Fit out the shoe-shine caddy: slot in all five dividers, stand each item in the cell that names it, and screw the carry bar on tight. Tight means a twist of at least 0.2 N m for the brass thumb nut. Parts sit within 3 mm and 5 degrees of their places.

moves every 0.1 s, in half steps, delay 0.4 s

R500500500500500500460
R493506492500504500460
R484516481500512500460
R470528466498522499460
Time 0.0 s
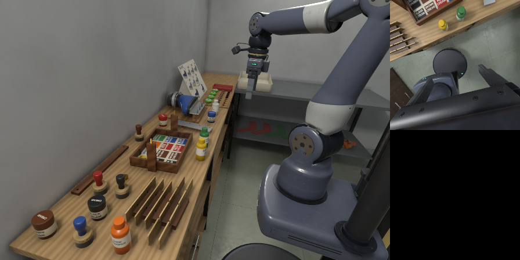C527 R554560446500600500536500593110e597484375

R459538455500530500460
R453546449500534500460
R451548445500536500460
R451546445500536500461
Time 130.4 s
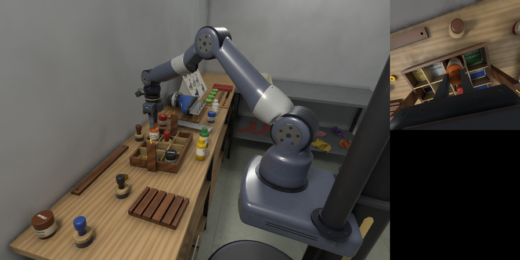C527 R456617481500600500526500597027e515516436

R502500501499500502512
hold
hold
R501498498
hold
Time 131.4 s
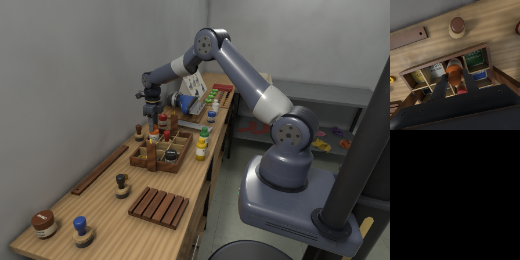C527 R456618481500600500526500597039e514517437

R482462403
R479482393
R479496390
R479502390500500500500
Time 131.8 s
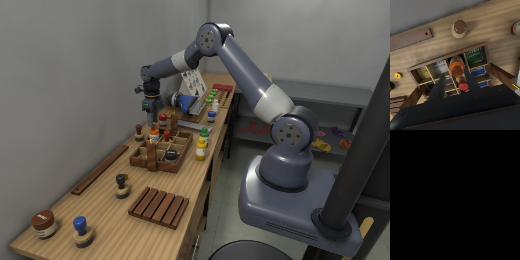C527 R455610478500600500526500597047e516512433

R480504391
R480506391
R480506391
R479506390
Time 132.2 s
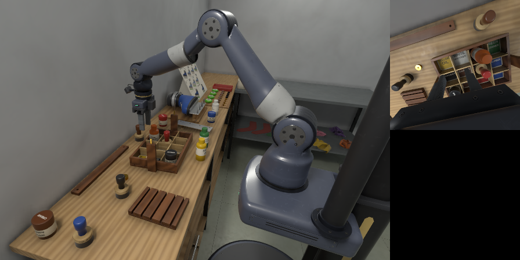C527 R450605455500600500525500597047e516505421

R479506390
R479506390
R480506391
R479506390
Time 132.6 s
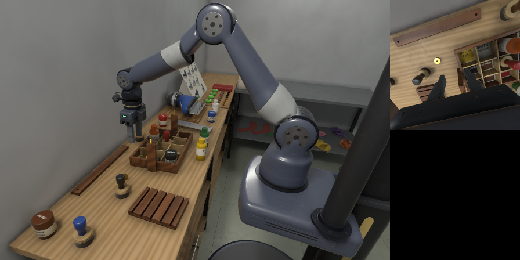C527 R445607432500600500526500597047e514503410

R479506390
R477504392
R480504391
R480506391
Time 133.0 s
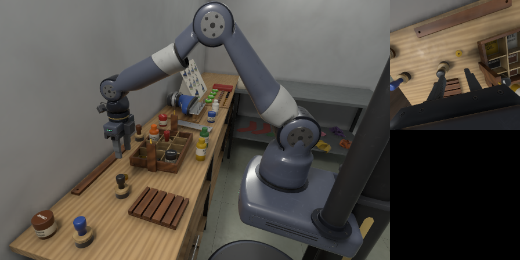C527 R440608408500600500526500597047e511503398

R479506393
R479508393
R480510399
R483514411
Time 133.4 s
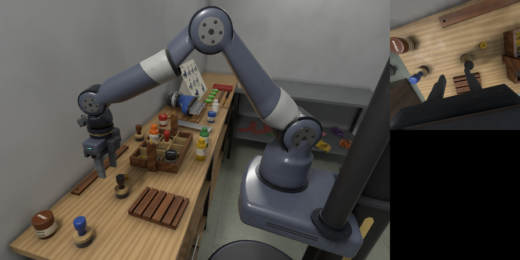C527 R435610384500600500526500597047e507506387

R489514437
R494512464
R499510484
R501506496
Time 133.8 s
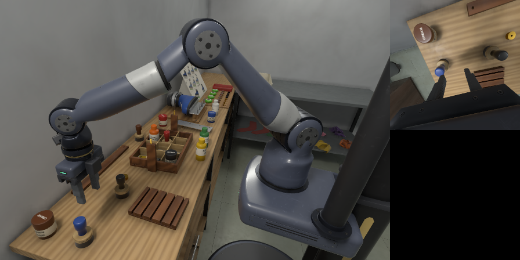C527 R430612360500600500526500597047e503513375

R502502501
hold
hold
hold
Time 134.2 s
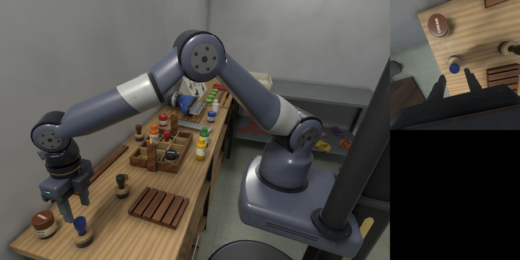C527 R428615351500600500526500597047e501518370

hold
hold
R503498502
hold
hold
R502498501
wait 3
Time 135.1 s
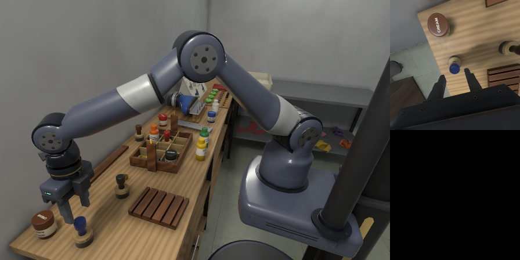C527 R428616351500600500526500597047e501518370

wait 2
R500516503
R499532502503500500500
R499542502
R499542502
R500532503
R502520501
R503510500
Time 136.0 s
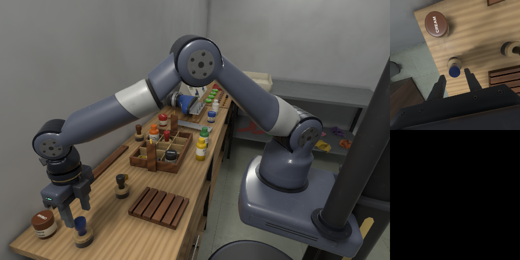C527 R428620351500600501526499597047e500520370

R502504501
R502500501
hold
R502498501499500502460
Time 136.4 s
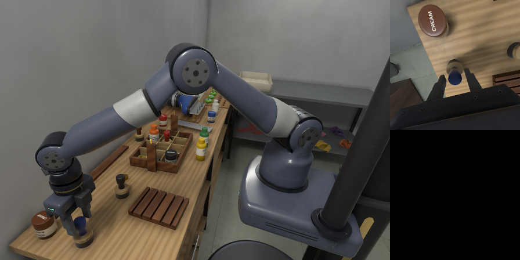C527 R427627351500600501526499597047e497524369

R502498501499500502460
R502498501500500500460
R503498500500500500463
hold
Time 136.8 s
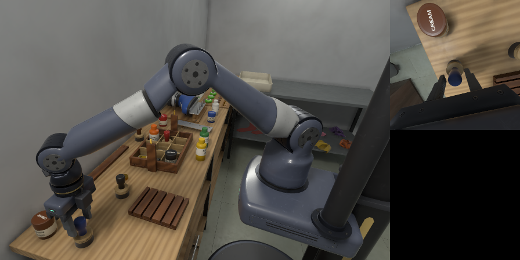C527 R427628351500600501526499597047e497525369

hold
hold
hold
R503474502
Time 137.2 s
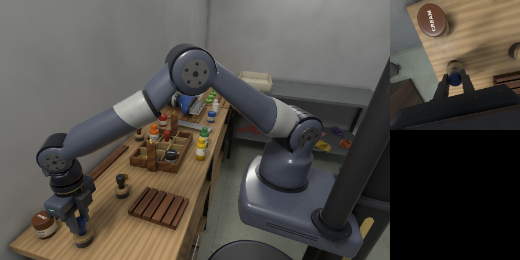C527 R427628351500600501526499597028e497525369

R502446501
R502416501
R502400501
R502390501
R504390505
R511402525501496498500
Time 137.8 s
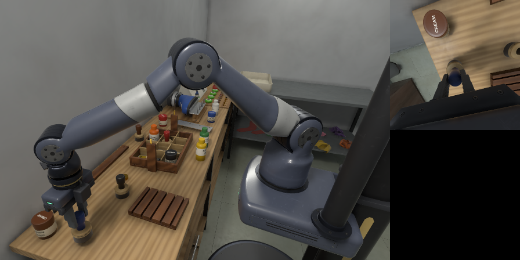C527 R427620351500600500526500597028e499522370

R518414550500490500500
R527440574500486500500
R533462594500484500500
R536482603501482498500
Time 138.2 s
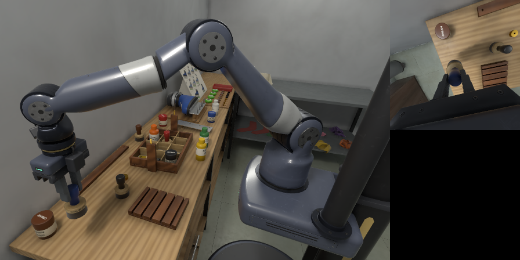C527 R428597352500600500525500597028e505512371

R536490606501482498500
R536494603500482500500
R538494604500482500500
R538494604500482500500
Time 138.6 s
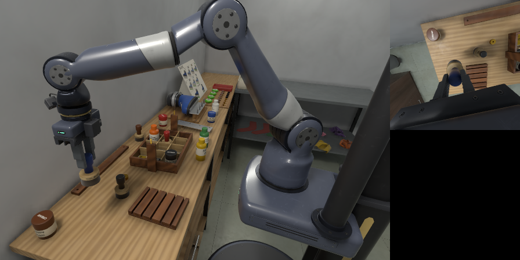C527 R433586369499600500514500599028e512502379

R536496603501482498500
R535496605501482498500
R535496605500482500500
R536494603500482500500
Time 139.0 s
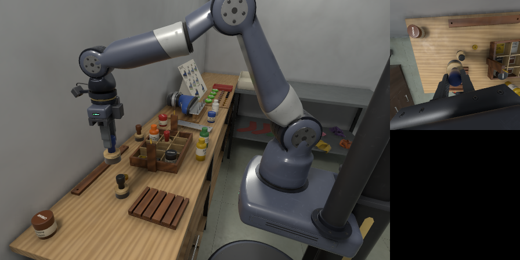C527 R441585391500600500501500600028e519495389

R538494604500482500500
R536496603500482500500
R536496603500482500500
R536496603501482498500
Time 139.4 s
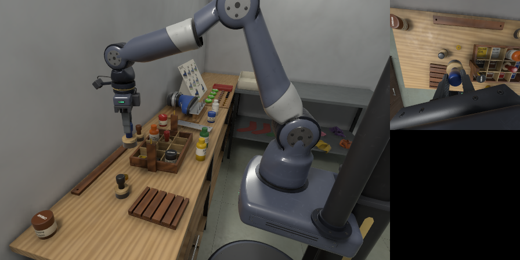C527 R448585414500600500487500599028e524492399

R536494603503484500500
R535496605502484501500
R534496602500482500500
R536496603500482500500
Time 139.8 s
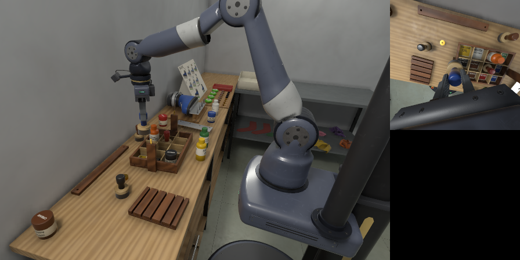C527 R456584437500600500473500596028e528491407

R535496605500482500500
R535498605501482498500
R534502602503482500500
R534512599502482501500
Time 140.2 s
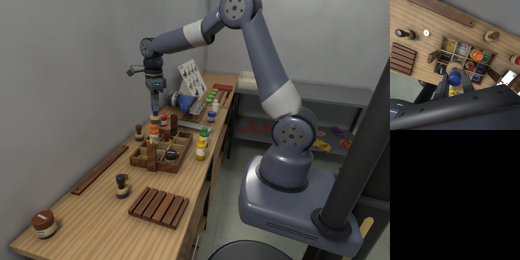C527 R463583459500600500461500592028e530493417

R533528594500484500500
R524560569500488500500
R513584537502494501500
R505592514
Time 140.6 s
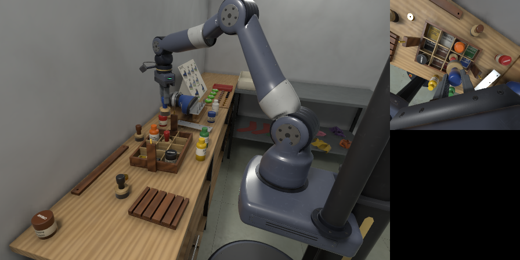C527 R470583482500600500449500586028e531497427

R503584502
R501558498
R502536497
R501520498
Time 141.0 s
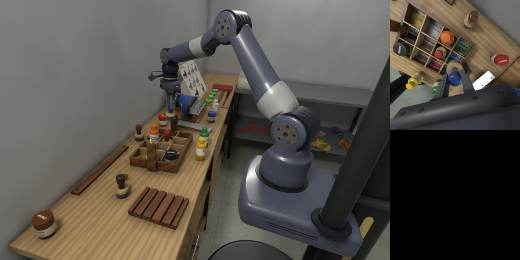C527 R474598495500600500442500582028e529505438

R501508498
R503502500
hold
hold
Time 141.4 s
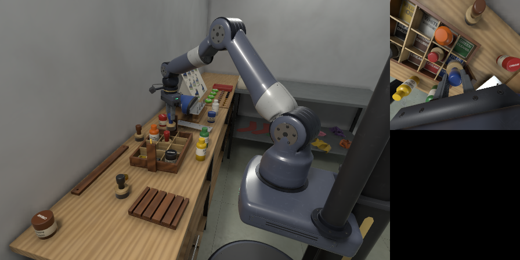C527 R475610495500600500442500582028e526510441

hold
hold
hold
R501498496
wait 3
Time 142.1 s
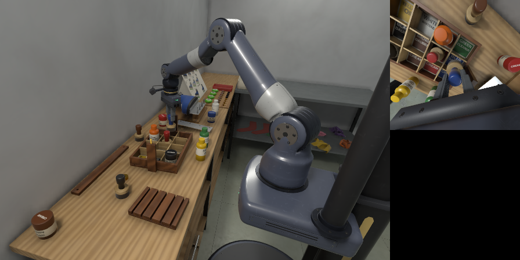C527 R475611495500600501442499582028e526510441

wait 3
R503518500
R504538501498498499500
R506550499
R503550500
R503540500
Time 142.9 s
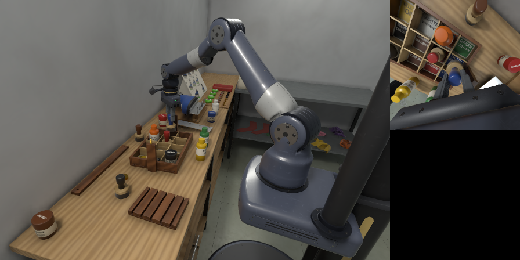C527 R474611495500600501442499582028e526510441

R501526498
R501514498
R501506498
hold
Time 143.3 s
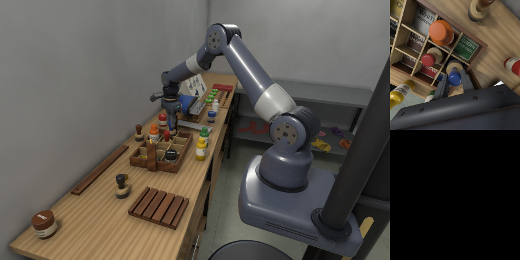C527 R475621495501600500442501581028e523515444

R503500500
hold
hold
R501500498500502500512
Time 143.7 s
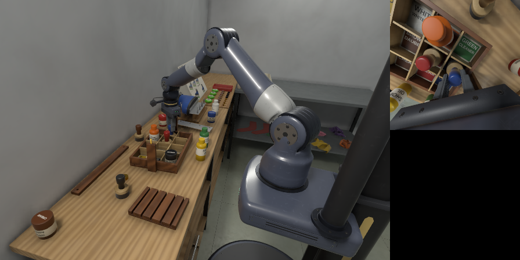C527 R475625495500600500442500581028e522517445

hold
hold
hold
hold
hold
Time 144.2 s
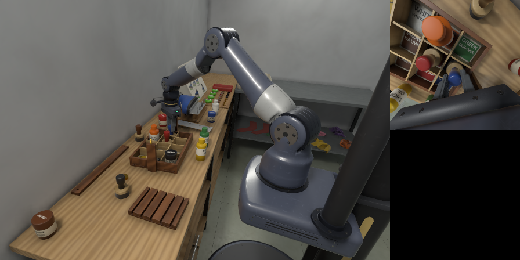C527 R475625495500600500442500582034e522517445

R503474500
R500446497
R491426479
R479422455499500502528
R465438430496498505500
R453462411495500506500
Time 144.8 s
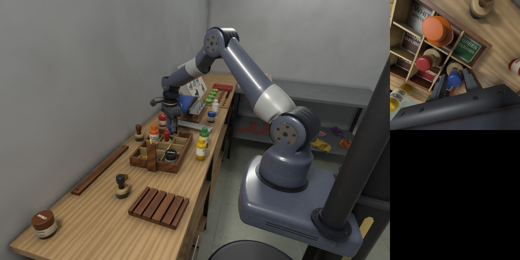C527 R475624495500600500442501582040e523516445

R448482402495500506500
R447490399495500506500
R449496401495500506500
R447496399495500506500
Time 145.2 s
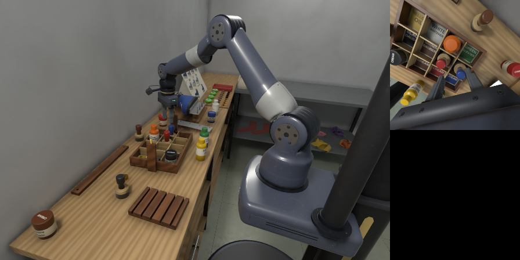C527 R470609486498600499442500582055e525507437

R447498399495500506500
R449498401494500508500
R449498401494500508500
R449496401494500508500
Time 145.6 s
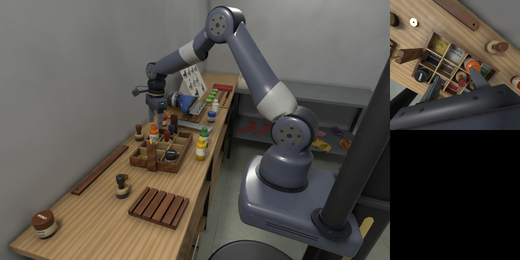C527 R459606465494600496442500582068e522503427

R449496401495500506500
R449498401495498506500
R448498402494498508500
R447498399494500508500
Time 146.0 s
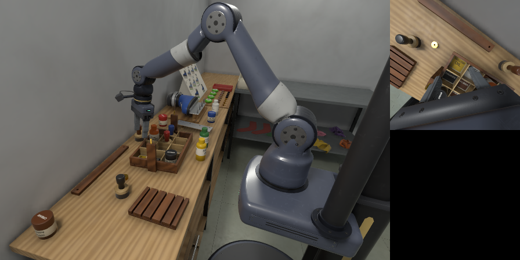C527 R447606443489599492442500582068e518502417

R449498401495500506500
R449496401495500506500
R449496403494500508500
R449498403494500508500
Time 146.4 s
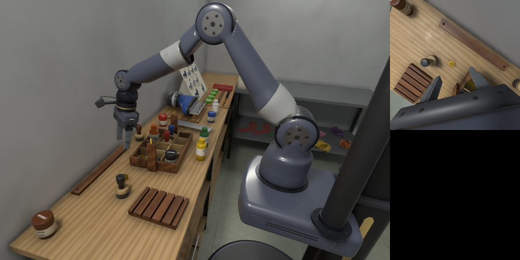C527 R435606421484598489442500581068e513503408

R448496402494500508500
R449496403495500506500
R449498401495500506500
R449502401494500508500
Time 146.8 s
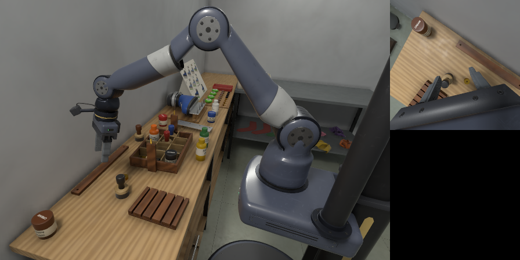C527 R423606400480597485442500581068e508506399

R449510403494500508500
R451520407495500506500
R463540428496500505500
R475556452496500505500
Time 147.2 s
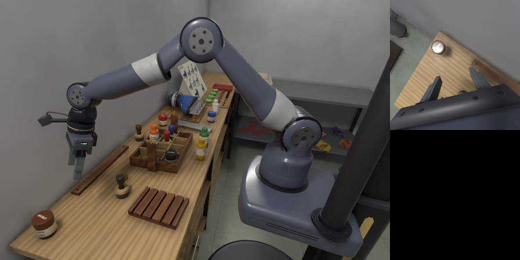C527 R411605378475595482442500581068e502512389

R488550479
R499536494
R503518502
R503510502
